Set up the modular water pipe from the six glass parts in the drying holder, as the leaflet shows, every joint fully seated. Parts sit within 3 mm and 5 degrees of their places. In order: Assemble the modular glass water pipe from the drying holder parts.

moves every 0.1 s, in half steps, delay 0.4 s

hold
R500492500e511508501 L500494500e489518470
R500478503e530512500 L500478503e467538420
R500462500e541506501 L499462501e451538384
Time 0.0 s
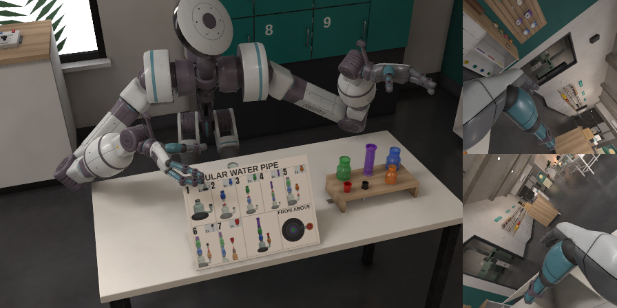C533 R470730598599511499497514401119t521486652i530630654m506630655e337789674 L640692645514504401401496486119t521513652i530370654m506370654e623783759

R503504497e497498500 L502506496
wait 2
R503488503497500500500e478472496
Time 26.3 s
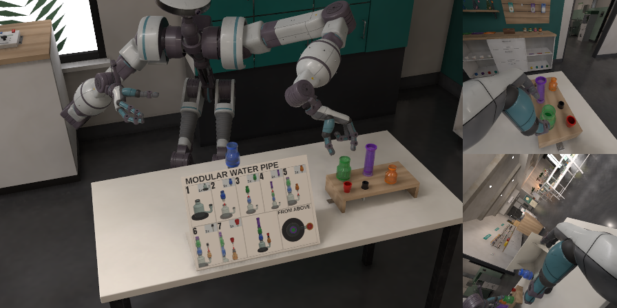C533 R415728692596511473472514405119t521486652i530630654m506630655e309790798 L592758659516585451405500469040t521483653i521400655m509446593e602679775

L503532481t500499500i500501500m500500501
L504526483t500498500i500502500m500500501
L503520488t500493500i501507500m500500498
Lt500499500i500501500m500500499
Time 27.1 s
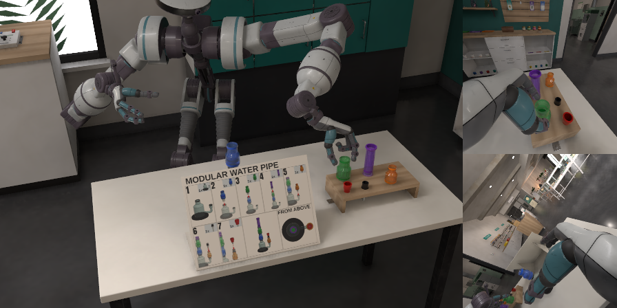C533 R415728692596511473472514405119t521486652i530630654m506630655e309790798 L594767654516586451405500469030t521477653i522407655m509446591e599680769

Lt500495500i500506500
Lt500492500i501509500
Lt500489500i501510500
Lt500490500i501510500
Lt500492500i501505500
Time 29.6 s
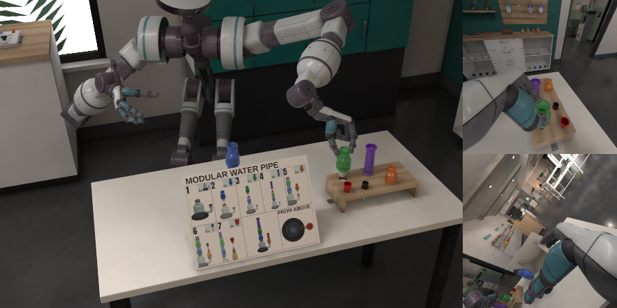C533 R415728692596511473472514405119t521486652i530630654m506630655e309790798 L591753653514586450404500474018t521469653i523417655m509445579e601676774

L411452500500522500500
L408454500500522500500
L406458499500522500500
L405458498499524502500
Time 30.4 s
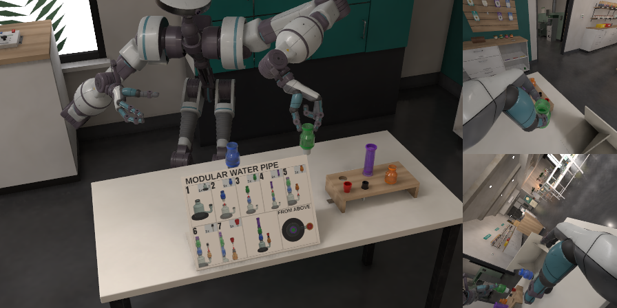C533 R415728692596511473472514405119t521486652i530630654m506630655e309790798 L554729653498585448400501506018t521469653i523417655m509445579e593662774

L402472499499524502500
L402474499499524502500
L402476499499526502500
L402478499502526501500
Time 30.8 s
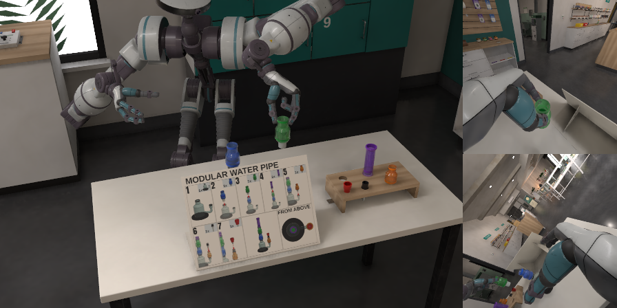C533 R415728692596511473472514405119t521486652i530630654m506630655e309790798 L533722653489586450403501523018t522469653i523417655m509444578e586655770

L406486499502526501500
L416494499499526502500
L442506500499522502500
L470510499499516502500
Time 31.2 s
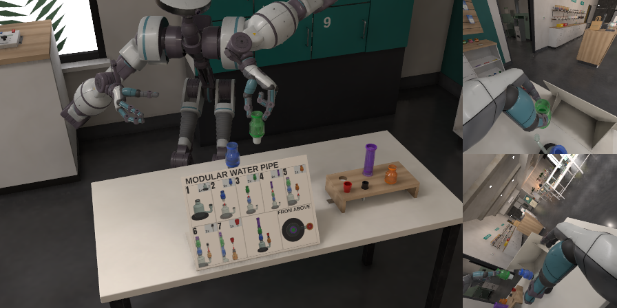C533 R415728692596511473472514405119t521486652i530630654m506630655e309790798 L511717652480585452408501540018t522469653i523417655m509444578e578650766

L491508499499510502500
L500504500
hold
hold
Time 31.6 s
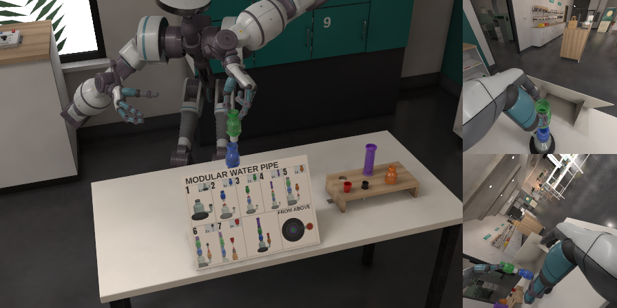C533 R415728692596511473472514405119t521486652i530630654m506630655e309790798 L495716652472586457416501555018t522469653i523418655m509444578e574648763

L502500501499500502500
L502504501496500502500
L502508501
L502510501497500501500
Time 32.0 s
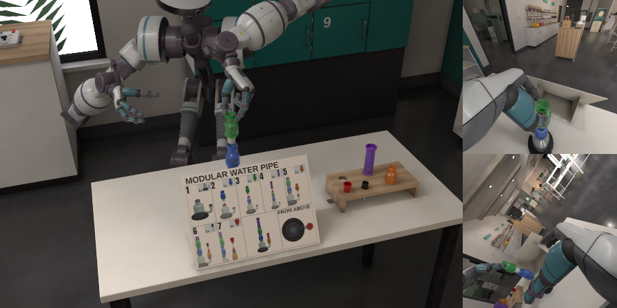C533 R415728692596511473472514405119t521486652i530630654m506630655e309790798 L494717652471585457418501557018t522469653i523417655m509444578e575649763

L500510500
L500512500
L499516502
L502520501
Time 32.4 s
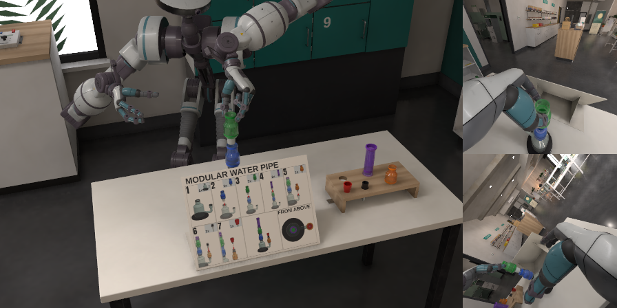C533 R415728692596511473472514405119t521486652i530630654m506630655e309790798 L495718652470584456418501557018t522469653i523417655m509444578e576650763

L500522500
L500524500
L499522502
L500518500
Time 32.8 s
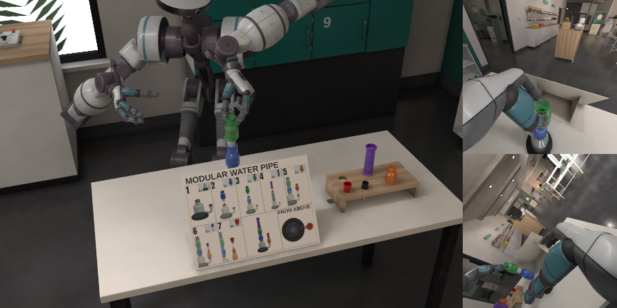C533 R415728692596511473472514405119t521486652i530630654m506630655e309790798 L494722652470584455418501557018t522469653i523418655m509444578e576651762

L500510500
hold
hold
hold
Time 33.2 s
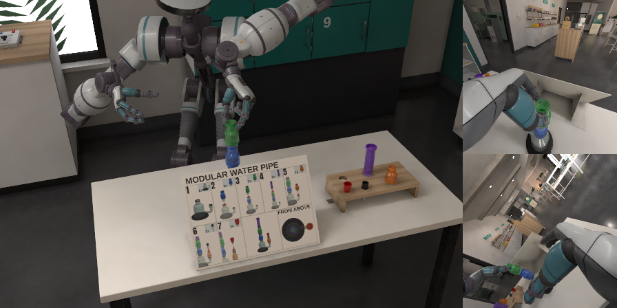C533 R415728692596511473472514405119t521486652i530630654m506630655e309790798 L495726652470584455418501557018t522469653i523417655m509444578e576653760

L500500500t500489498i501510498
Lt500496499i500503499
Lt500501500i500499500
hold
Lt500501500
Lt500501500i500499500
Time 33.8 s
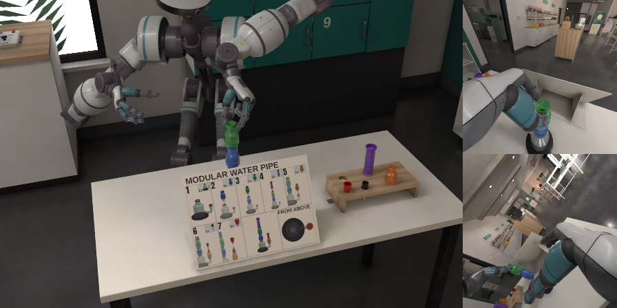C533 R415728692596511473472514405119t521486652i530630654m506630655e309790798 L495727653470584455418501557021t522471653i523416655m509444578e576653761

Lt500503500i500497500
Lt500507500i499491500m500501504
L500498500t500510500i499489500m500502508
Lt500511500i499489499m500501510
Lt499508500i499493499m500501509
Lt499503500m500500507
Li500498500
L502496501m500499502
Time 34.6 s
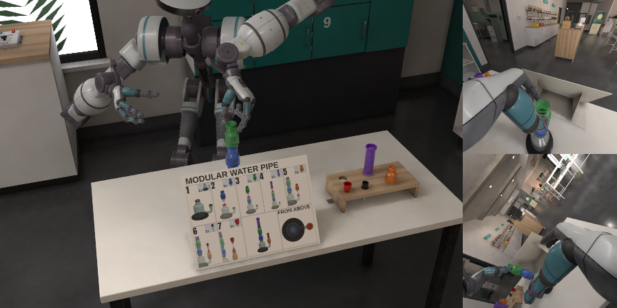C533 R415728692596511473472514405119t521486652i530630654m506630655e309790798 L495727653470584455418501557033t522479653i522406655m509446584e576652761

L506482509t500502500i500497500
L518470517500498500500t500502500
L539466521500490500500
L561474520500482500500
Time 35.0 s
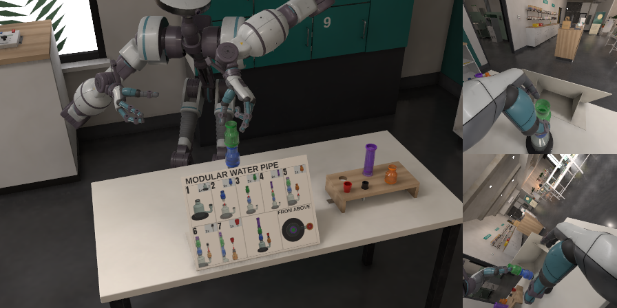C533 R415728692596511473472514405119t521486652i530630654m506630655e309790798 L495727653470584455418501557040t521484653i521401654m509446592e576652761

L581488519500478500500
L597500517503478499500
L605508516503478499500
L605512516501478498500
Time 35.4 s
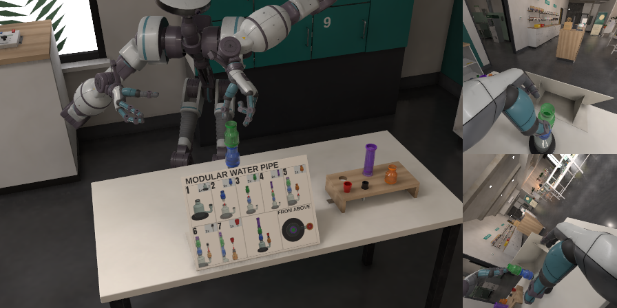C533 R415728692596511473472514405119t521486652i530630654m506630655e309790798 L499721655471584454416501555043t521486653i521398654m509446592e579652765

L604514515501478498500
L605516513500480500500
L605520513500480500500
L605522513501480498500
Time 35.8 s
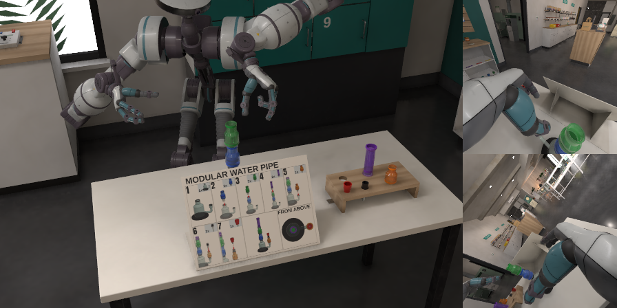C533 R415728692596511473472514405119t521486652i530630654m506630655e309790798 L522721660479584450408500539044t521486653i521398654m509446592e591658776

L603522509501480498500e540554530
L601524511501480498500
L601526511501480498500
L603526509501480498500
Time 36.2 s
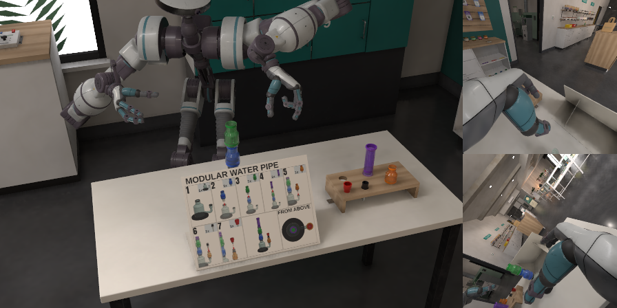C533 R415728692596511473472514405119t521486652i530630654m506630655e308790798 L544724663486584448403500525044t521486653i521398654m509446592e602668785

L603528509501480498500
L601530508499480497500
L601534508498480499500
L601536508500480500500
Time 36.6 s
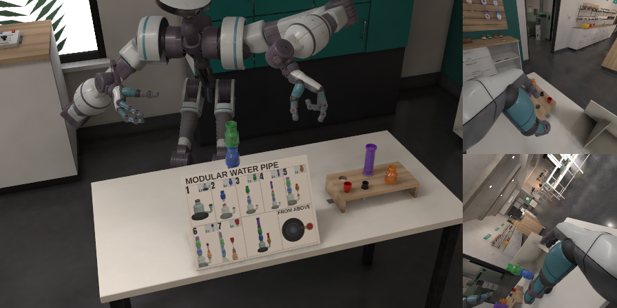C533 R415728692596511473472514405119t521486652i530630654m506630655e309790798 L567729665494585447401500511044t521486653i521398654m509446592e610681791

L600538505501478498500
L597540503501478498500
L591544501501478498500
L580546499499480497500
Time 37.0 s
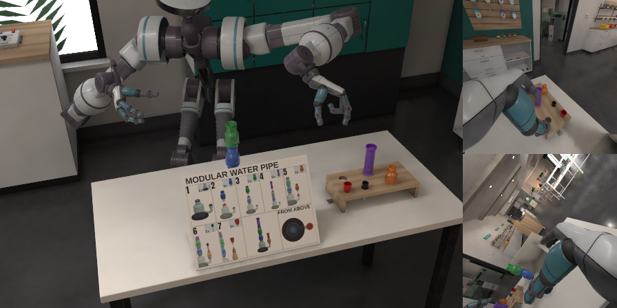C533 R415728692596511473472514405119t521486652i530630654m506630655e309790798 L589736668501585447400499497044t521486653i521398654m509446592e616696797

L557544495499482497500
L533538494499486497500
L513518495
L503504499500498500500
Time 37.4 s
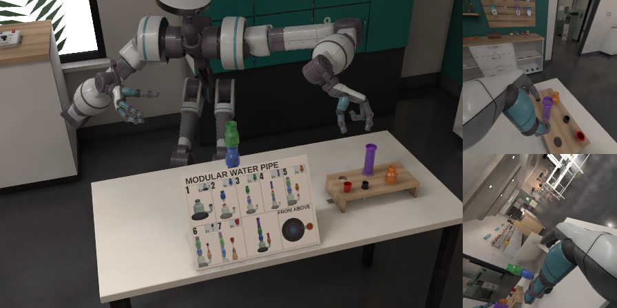C533 R415728692596511473472514405119t521486652i530630654m506630655e309790798 L610745668509585448402499482044t521486653i521398654m509446592e618705799

hold
L500500500
L499504497t500497500i500503500
L501514491t500494500i500505500
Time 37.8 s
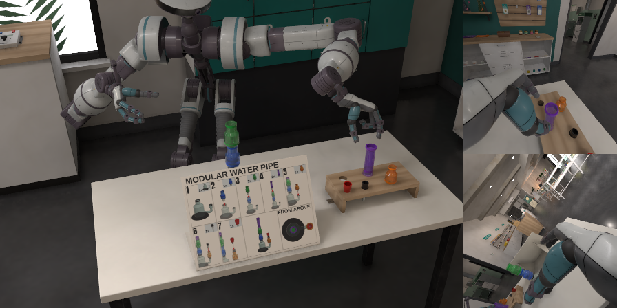C533 R415728692596511473472514405119t521486652i530630654m506630655e309790798 L616751667514585449403500475044t521486653i521398654m509446592e617703797

L503522485i500505500
L505528482t500496500i500505500
L506532480t500501500i500501500
L505534482t500497500i500504500m500500499
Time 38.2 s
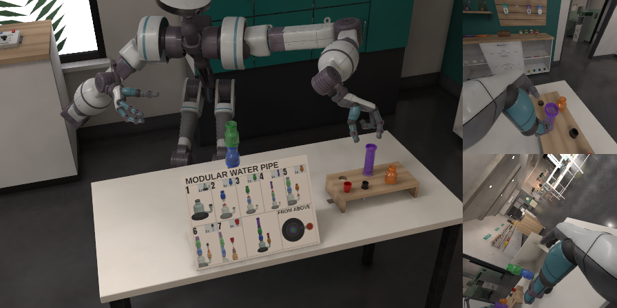C533 R415728692596511473472514405119t521486652i530630654m506630655e309790798 L616752667513585449403500474042t521485653i521399654m509446592e617702796

L503530481t500499500i500501500m500500501
L503524485i500502500m500500501
L502516489t501494500i501507500m500500499
Lt500499500i500501500m499500500
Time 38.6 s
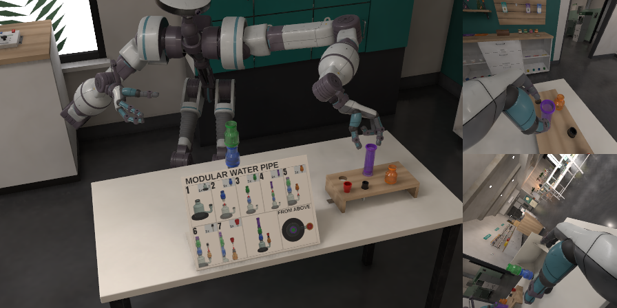C533 R415728692596511473472514405119t521486652i530630654m506630655e309790798 L617758663513585449403500474036t521481653i521404654m509446592e614697792

Li500499500m500500501
Lm500500501
hold
Lt500498500i500502500
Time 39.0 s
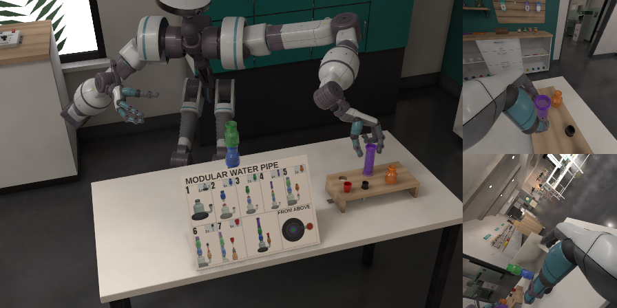C533 R415728692596511473472514405119t521486652i530630654m506630655e309790798 L618763660513585449403500474029t522477653i522409654m509446592e613696789

Lt500494500i500506500
Lt500491500i501509500
Lt500489500i501510501
Lt500489500i501510501
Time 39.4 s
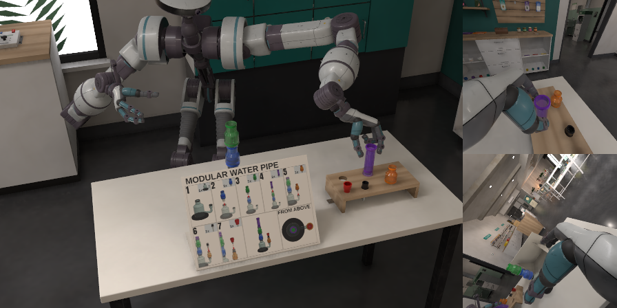C533 R415728692596511473472514405119t521486652i530630654m506630655e309790798 L618763660513585449403500474031t521478653i522406654m508446593e613696789

Lt500498500i500502500m500500499
Lt501495498i501505498m500500497
Lt501491497i502509497m500501496
Lt501490497i501509497m500500496
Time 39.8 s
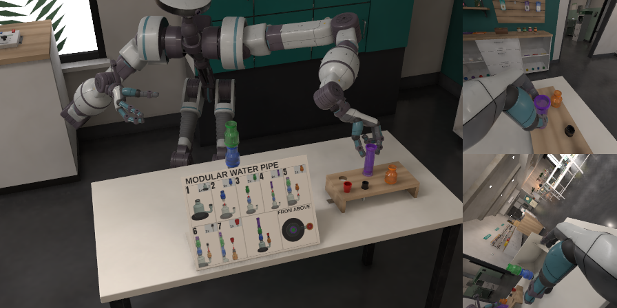C533 R415728692596511473472514405119t521486652i530630654m506630655e309790798 L618763660513585449403500475016t521467653i523416655m509446593e613696789

L500500500t501489498i501510498m500500496
Lm500500496
Lm500500496
Lm500500496
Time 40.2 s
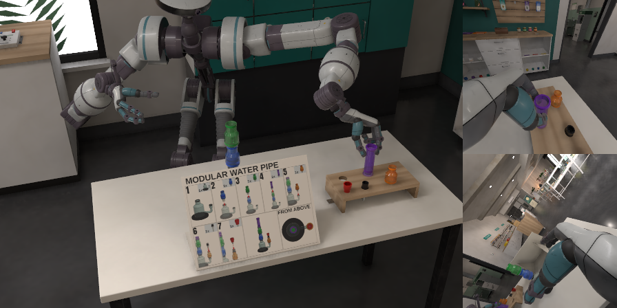C533 R415728692596511473472514405119t521486652i530630654m506630655e309790798 L618763660513585449403500474014t522466653i523418654m509446589e613696789

L500496500
L500480500m500500496
L500462500
L500448500
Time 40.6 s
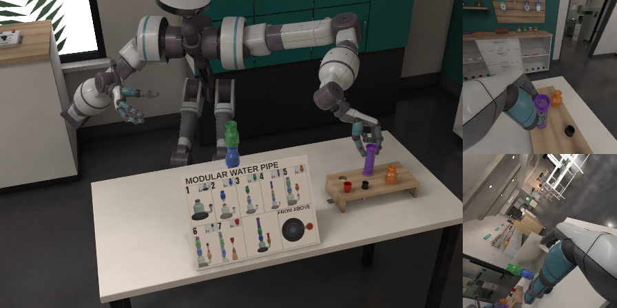C533 R415728692596511473472514405119t521486652i530630654m506630655e309790798 L618763660513585449403500474014t521465653i523418655m509446584e613696789

L493440500500504500500i502511497m500499498
L477428499500510500500
L458420498500516500500
L437418496500518500500
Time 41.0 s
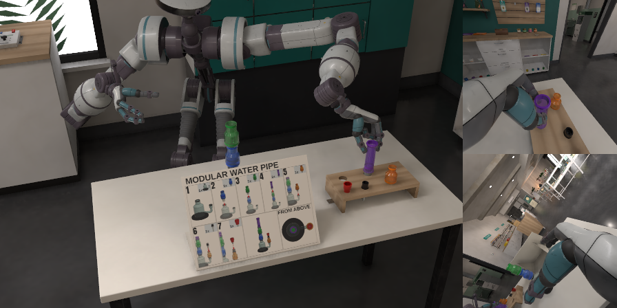C533 R415728692596511473472514405119t521486652i530630654m506630655e309790798 L618756660513585449403500475014t521465653i523417655m509446580e613695790

L423424496500520500500
L417430494500520500500
L412436494500520500500
L410438494500520500500
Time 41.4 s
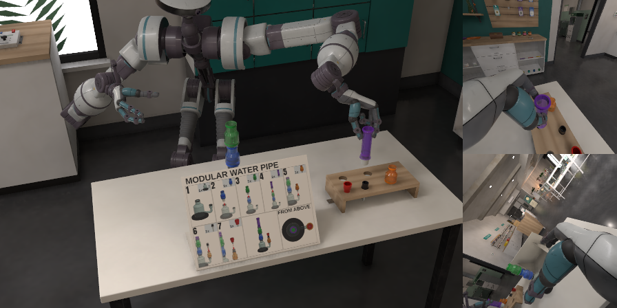C533 R415728692596511473472514405119t521486652i530630654m506630655e309791798 L609740660508585448401500484014t521466653i523418654m509445579e613691792

L409442496500520500500
L407446495502520501500
L405448494501520503500
L404450495499520502500
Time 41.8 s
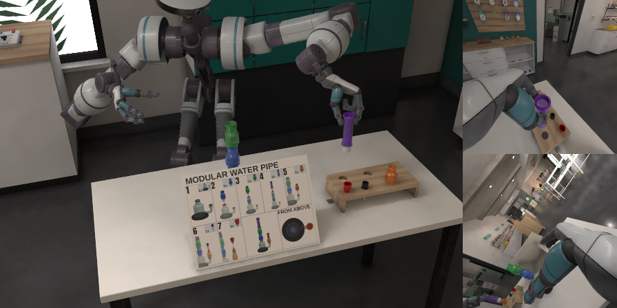C533 R415728692596511473472514405119t521486652i530630654m506630655e309791798 L590726658501585447400501499014t521466653i523418654m509445579e610682791

L404452495500520500500
L402452494500520500500
L401454493501520503500
L401456493501520503500
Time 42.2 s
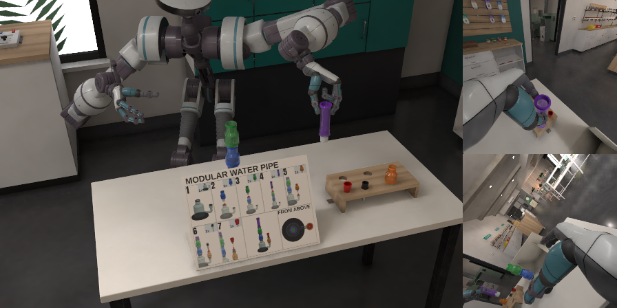C533 R415728692596511473472514405119t521486652i530630654m506630655e309790798 L569715657493585448401501514014t521466653i523418654m509445579e605672788

L402458494499520502500
L401460496500520500500
L400460495500520500500
L398462494499520502500
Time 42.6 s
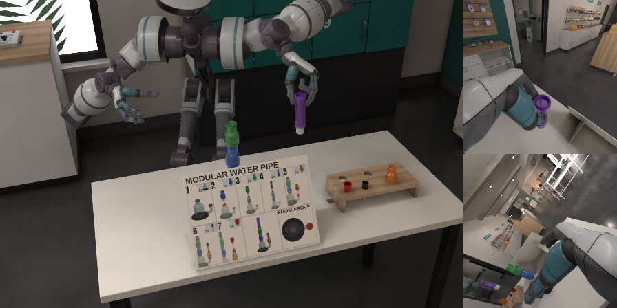C533 R415728692596511473472514405119t521486652i530630654m506630655e309790798 L548705656486585450404500528014t521466653i523418654m509445579e597661783

L397466491499522502500
L399468492499524502500
L400470495501524503500
L402476494501524503500
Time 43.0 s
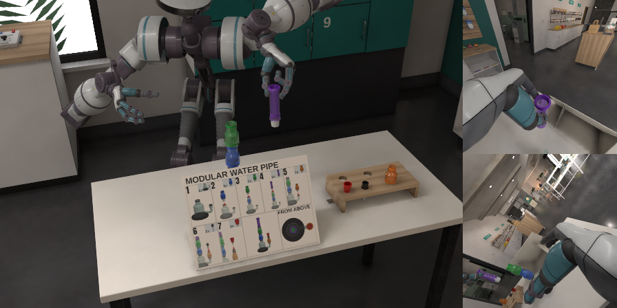C533 R415728692596511473472514405119t521486652i530630654m506630655e309790798 L525697654479585452409501541014t521466653i523418654m509445579e588652779

L415484493500524500500
L441500494500520500500t502489498i501509498
L469508496499514502500
L491506499498508503500
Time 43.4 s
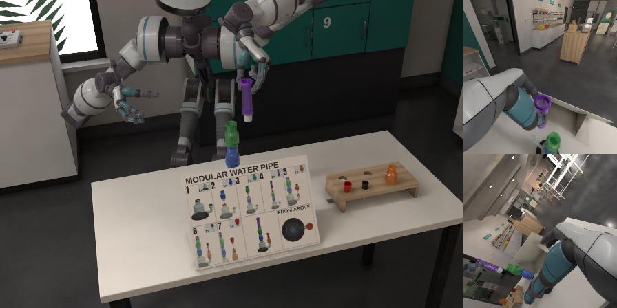C533 R415728692596511473472514405119t521486652i530630654m506630655e309790798 L503691653470585457417500556014t521466653i523418654m509445579e578645773

hold
hold
hold
L500504500
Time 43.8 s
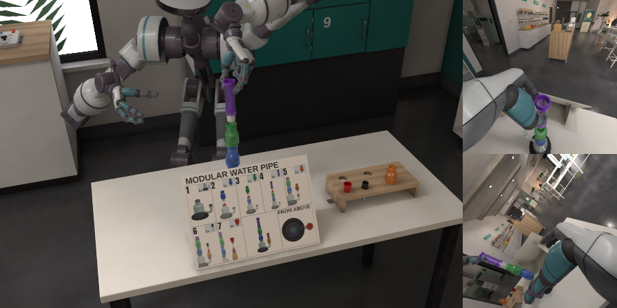C533 R415728692596511473472514405119t521486652i530630654m506630655e309790798 L494691652466585460424500565014t522466653i523418655m509445579e576644771

L502510501501500503500
L502512501
L502512501
L500512500
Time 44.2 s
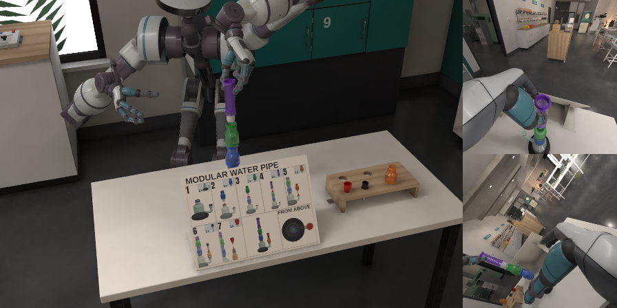C533 R415728692596511473472514405119t521486652i530630654m506630655e309790798 L494692652465585460424500565014t522465653i523418655m509445579e577645771

L500512500
L500516500
L500520500
L500522500
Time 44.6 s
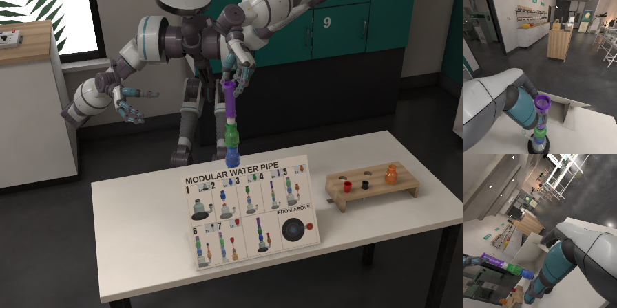C533 R415728692596511473472514405119t521486652i530630654m506630655e309790798 L494694652464584460424499565014t522465653i523418655m509445579e577646771

L502520501
L502518501
L500514500
L500508500
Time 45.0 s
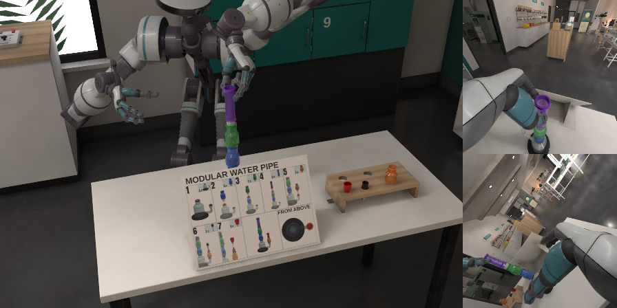C533 R415728692596511473472514405119t521486652i530630654m506630655e309790798 L494699652464584460424499565014t522465653i523418655m509445579e578647770

hold
hold
hold
Lt501495499i501505499
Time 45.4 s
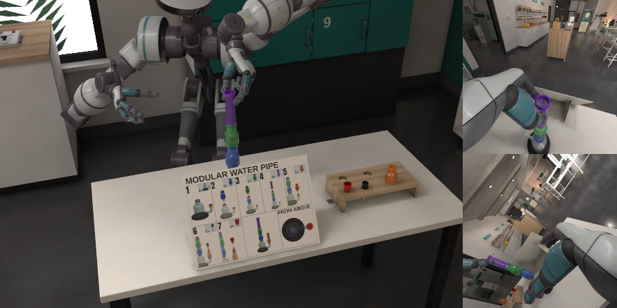C533 R415728692596511473472514405119t521486652i530630654m506630655e309790798 L494701652464584460424499565014t522465653i523418655m509445579e578648769

L500500500t499500500i500501500
Lt500501500i500499500
hold
Lt500501500i500499500
Li500499500
Lt500505500i499495500m500500501
Lt500509500i499491500m500501506
Lt500511500i499489500m500500507
Lt500512500i499489500m500500507
Lt500511500i500490500m500500507
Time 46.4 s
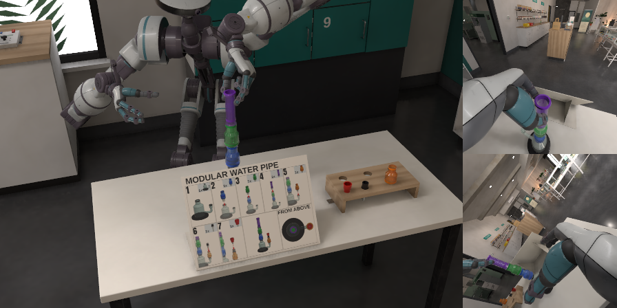C533 R415728692596511473472514405119t521486652i530630654m506630655e309790798 L494701652464584460424499565019t522468653i523415655m509445579e578648769

Li500494500m500501506
Lm500500505
hold
L502494501
